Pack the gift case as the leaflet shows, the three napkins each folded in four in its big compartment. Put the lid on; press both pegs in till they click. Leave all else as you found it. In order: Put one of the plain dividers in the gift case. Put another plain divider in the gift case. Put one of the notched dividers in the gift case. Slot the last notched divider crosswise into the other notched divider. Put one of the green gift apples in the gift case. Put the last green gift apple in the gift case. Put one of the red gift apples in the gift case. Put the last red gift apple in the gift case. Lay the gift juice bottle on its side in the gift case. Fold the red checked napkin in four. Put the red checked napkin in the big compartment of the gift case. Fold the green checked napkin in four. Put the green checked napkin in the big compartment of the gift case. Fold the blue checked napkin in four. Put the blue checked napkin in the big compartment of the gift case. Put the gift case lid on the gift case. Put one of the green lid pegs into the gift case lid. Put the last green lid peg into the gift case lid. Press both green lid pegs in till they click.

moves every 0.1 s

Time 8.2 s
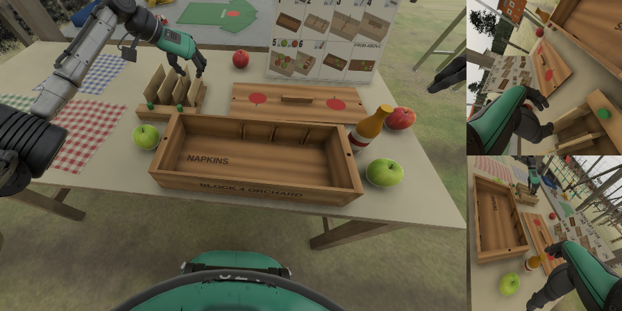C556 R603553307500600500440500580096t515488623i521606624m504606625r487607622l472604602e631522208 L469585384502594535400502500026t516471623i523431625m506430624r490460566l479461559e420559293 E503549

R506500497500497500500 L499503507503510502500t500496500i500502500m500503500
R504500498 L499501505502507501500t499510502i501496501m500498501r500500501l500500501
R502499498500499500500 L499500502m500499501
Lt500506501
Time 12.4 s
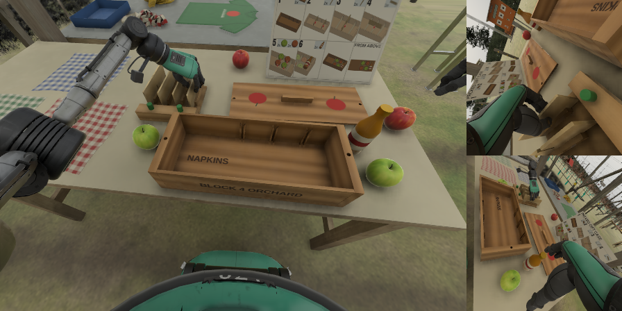C556 R605553306500600500437500578096t515488623i521606624m504606625r487607622l472604602e630522208 L468600386504593537401500511003t515463625i524445626m506445626r490460566l478461559e425562294 E503549

Lt500495498i499503498m500503498r500500499
Lt502484493i498507496m500506495r500500497l501499498
Lt503474488i497511494m499510493
Lt503473487i497513494m499512493r500500497l501500497
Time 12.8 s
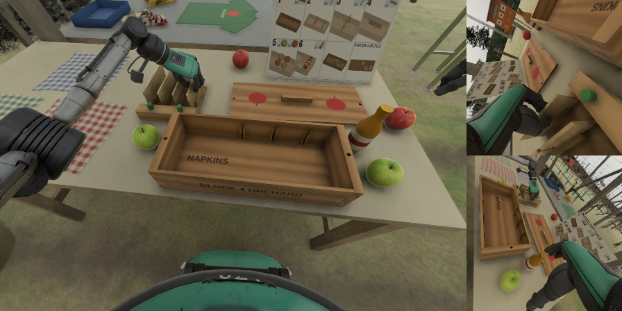C556 R605553306500600500437500578096t515488623i521606624m504606625r487607622l472604602e630522208 L468600386504593537401500511000t515461623i523446625m506446625r490460564l479460558e425562294 E503549

Lt503475488r500500497l500500498
Lt503475489r500500497l500500498
Lr500500497l500500498
Lr500500497l501499498
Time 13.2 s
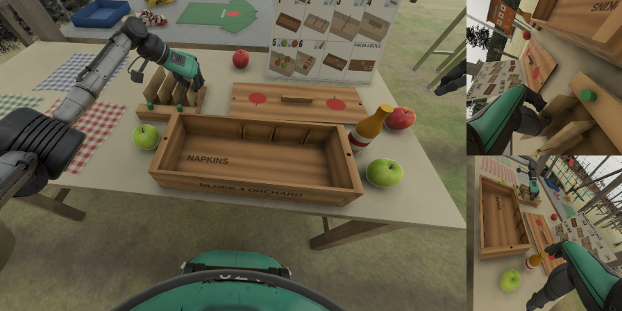C556 R605553306500600500437500578096t515488623i521606624m504606625r487607622l472604602e630522208 L468600386504593537401500511000t515460623i523446625m508446625r490460560l479460555e425562294 E503549

hold
Lr500499497l500499498
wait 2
L500496500r499499499l500499498
L500492500
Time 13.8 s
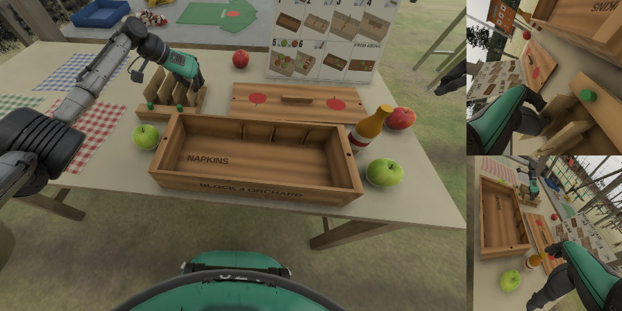C556 R605553306500600500437500578096t515488623i521606624m504606625r487607622l472604602e630522208 L468600386504593537401500511000t515460624i523446625m508446625r490459557l479459552e425562294 E503549

L500485499
L500479498r500498499
L502471496e493489502
Re501504501 L504465494
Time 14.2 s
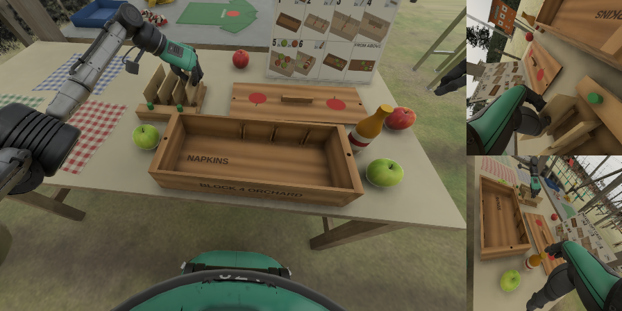C556 R605553306500600500437500578096t515488623i521606624m504606625r487607622l472604602e630522208 L468592386504593537401500511000t515460624i523446625m508446625r490457556l478458551e423560294 E503549

L507461489
L510461485
L515464480
L519470477
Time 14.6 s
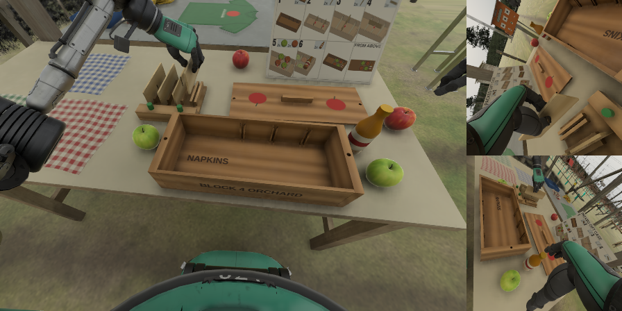C556 R605553306500600500437500578096t515488623i521606624m504606625r487607622l472604602e631523208 L472577380504592538401500511000t515460624i523446625m508446625r490457556l478458550e420557294 E503549

L525480473499500500500
L531489471
L534496468
L536499467
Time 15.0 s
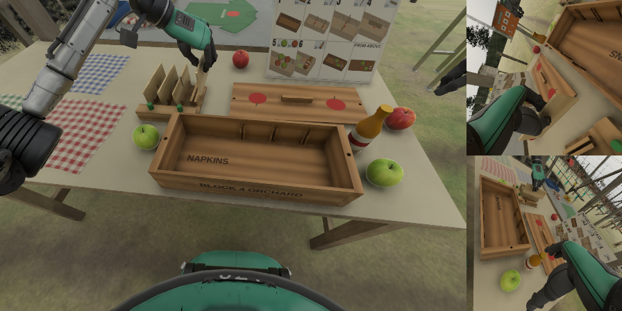C556 R605553306500600500437500578096t515488623i521606624m504606625r487607622l472604602e631523208 L484571369504593537401500511000t515460624i523446625m508446625r490457556l478458550e418559292 E503549

L536500466
L537500466
L536500467
L537500467e506504501
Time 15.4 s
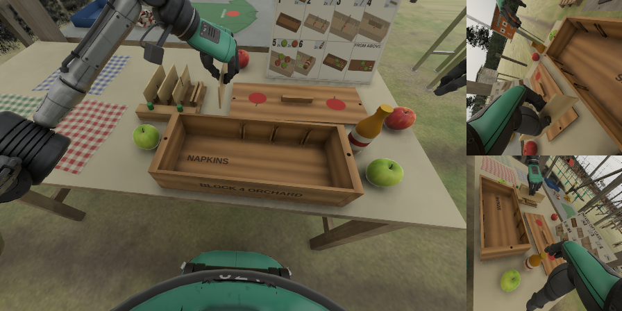C556 R605553306500600500437500578096t515488623i521606624m504606625r487607622l472604602e631523208 L498572356503593537401500510000t515460624i523446625m508446625r490457556l478458550e419562291 E503549

L537500467
L537500466t504475489i498512495m497513493
L536500467
L536500467
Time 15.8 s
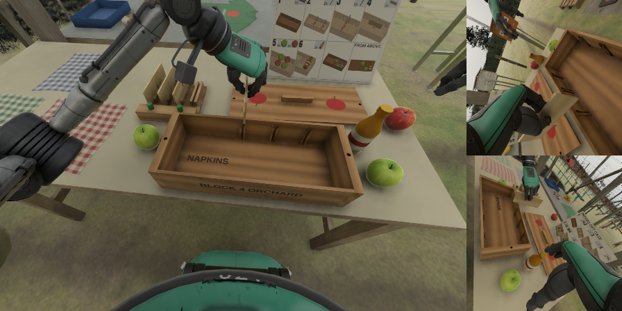C556 R605553306500600500437500578096t515488623i521606624m504606625r487607622l472604602e631523208 L513572342504593537401500510000t516460624i524446625m503447624r490457556l478458550e424564292 E503549

L536500467t504475488m502510495
L536499466
L536499466
L536500466
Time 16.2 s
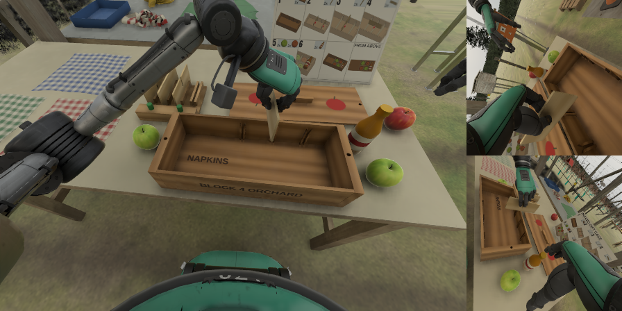C556 R605553306500600500437500578096t515488623i521606624m504606625r487607622l472604602e631523208 L528572329503593537401499510000t517460623i524445625m506447625r490457556l478458550e432565295 E503549

L537500467t501476489i497514494m499511494
L537500467
L536500467
L534501468
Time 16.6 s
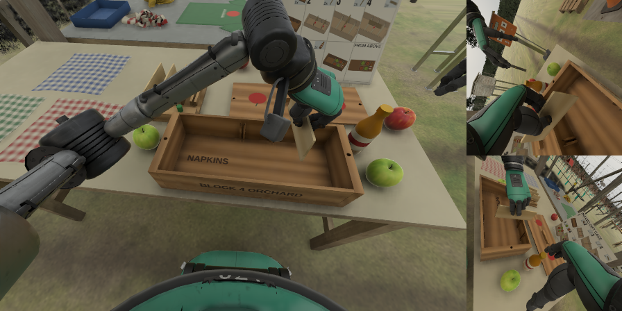C556 R605553306500600500437500578096t515488623i521606624m504606625r487607622l472604602e631523208 L543572316503593537401499511000t517460624i526446625m505447625r490457556l478458550e444565297 E503549

L529503473
L522506479
L514508487
L507510492
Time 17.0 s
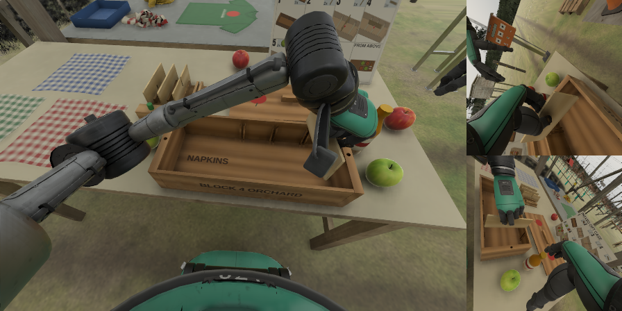C556 R605553306500600500437500578096t515488623i521606624m504606625r487607622l472604602e630523208 L552575307503593537401499510000t517460624i526446625m505447625r490457556l478458550e452566297 E503549

L503508497
L500506499
hold
hold
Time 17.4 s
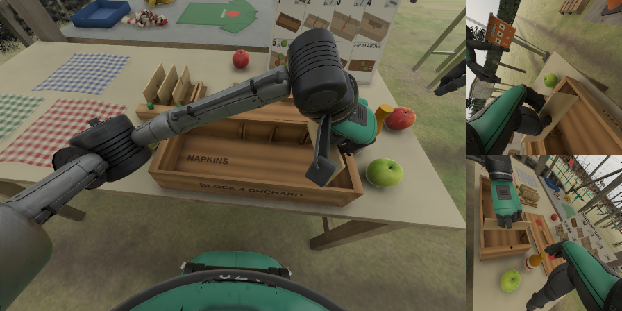C556 R605553306500600500437500578096t515488623i521606624m504606625r487607622l472604602e631523208 L553577307504593537401500511000t517460624i526446625m505447625r490457556l478458550e452567296 E503549

L500500500
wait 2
L500500500501501499500
L500501500502503498500t500476489i495514494
L500502500503504497500
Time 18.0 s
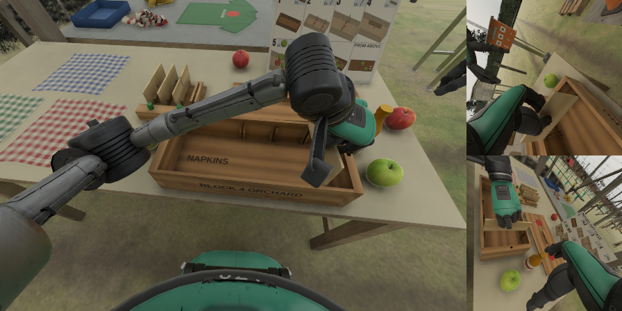C556 R605553306500600500437500578096t515488623i521606624m504606625r487607622l472604602e631523208 L553578307506592538401501513000t516460624i525446625m505447625r490457556l478458550e451568296 E503549

L500503501503505497500
L500503501503504497500
L500502501502503498500
L500501500
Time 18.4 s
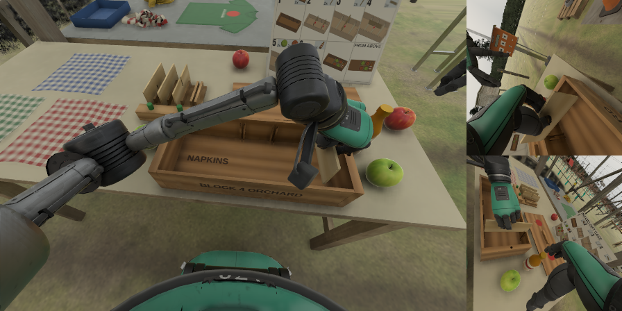C556 R605553306500600500437500578096t515488623i521606624m504606625r487607622l472604602e631523208 L554579307511590541402504518000t516460624i525446625m505447625r490457556l478458550e449569295 E503549

hold
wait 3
L499500500
L499501499
L499503499
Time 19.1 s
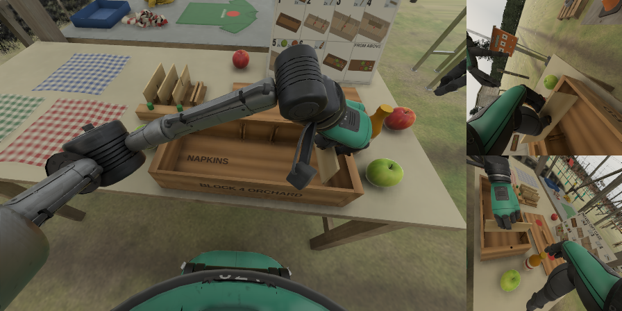C556 R605553306500600500437500578096t515488623i521606624m504606625r487607622l472604602e631523208 L553579307511590541402504518000t516460624i525446625m505447625r490457556l478458550e448570295 E503549

L500504499t499476489i496515493
L500505500
L500505500
L500505500
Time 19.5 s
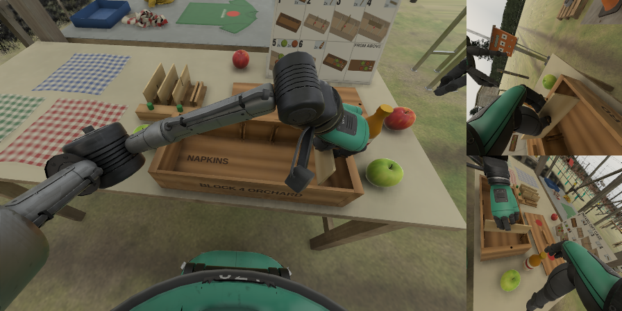C556 R605553306500600500437500578096t515488623i521606624m504606625r487607622l472604602e631523208 L553581307511590541402504518000t515460624i526447625m505446625r490457556l478458550e448570294 E503549

L500505499
L500505499
L500505500
L500506500
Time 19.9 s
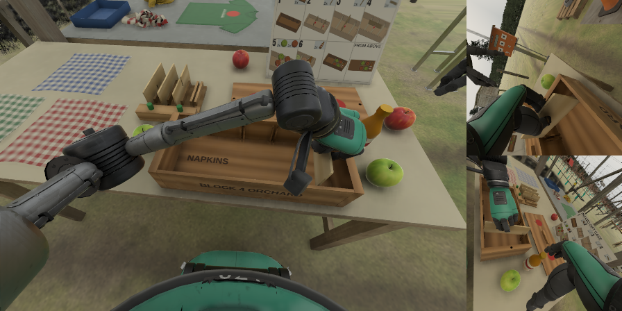C556 R605553306500600500437500578096t515488623i521606624m504606625r487607622l472604602e631523208 L553583307511590541402504518000t515460624i526447625m505446625r490457556l478458550e447571294 E503549

L500505500
L500499500
L499499500
hold
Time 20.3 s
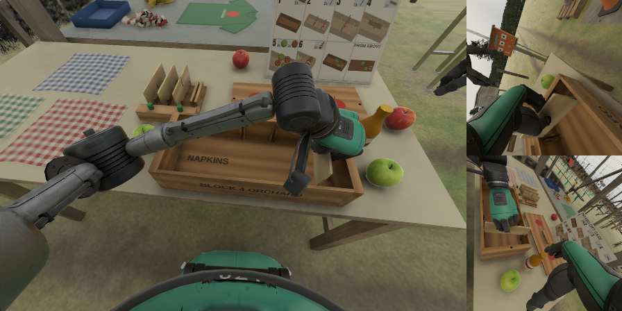C556 R605553306500600500437500578096t515488623i521606624m504606625r487607622l472604602e631523208 L553584307511590541402504518000t515460624i526447625m505446625r490457556l478458550e447572294 E503549

hold
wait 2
L500499500
L500497500t504463478i493521488m499519488r500500501l500500501
L500497500500499499500t508452464i491528483m499526482
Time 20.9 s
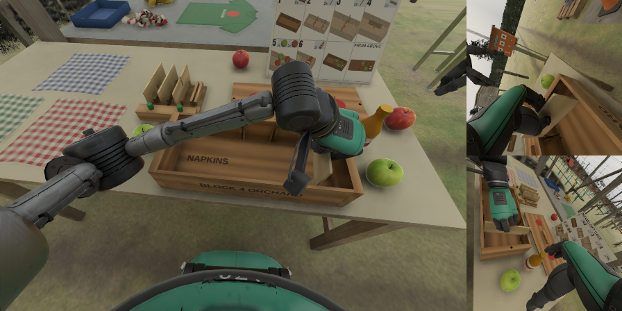C556 R605553306500600500437500578096t515488623i521606624m504606625r487607622l472604602e631523208 L553583307511590541402504518000t515460623i524447625m506446625r490457556l478458551e447571294 E503549

L500497500500498498500t508451463i492528482m498526482
L499498500500496497500i492529482r500500499
L499499500499495497500m497527482
L499500500499495497500i493530482
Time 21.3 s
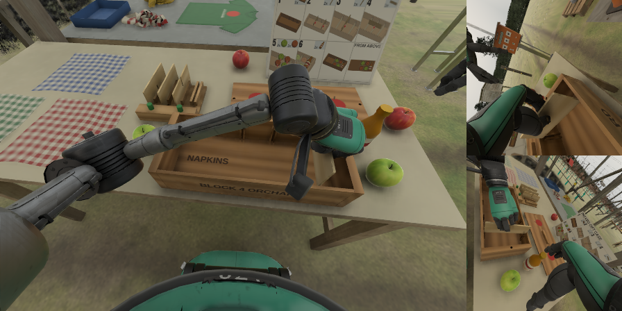C556 R605553306500600500437500578096t515488623i521606624m504606625r487607622l472604602e631523208 L553583307512590541401508513000t515459623i524447625m506446625r490457556l478458551e446573293 E503549

L500500499500496497500
hold
hold
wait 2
L501500500
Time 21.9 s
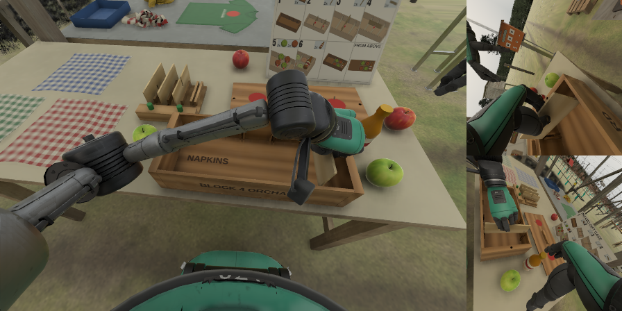C556 R605553306500600500437500578096t515488623i521606624m504606625r487607622l472604602e631523208 L553583307513590542401510510000t514459623i523447625m507446625r490457556l478458551e446574292 E503549

L501502500
L501504500
L500505500
L500505500
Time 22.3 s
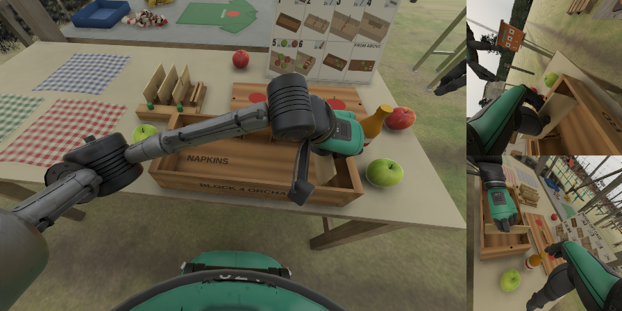C556 R605553306500600500437500578096t515488623i521606624m504606625r487607622l472604602e631523208 L554584307513590542401510510000t514459623i523447625m507446625r490457556l478458551e446574292 E503549

L500506499
L500506499
L499506499
L499505500
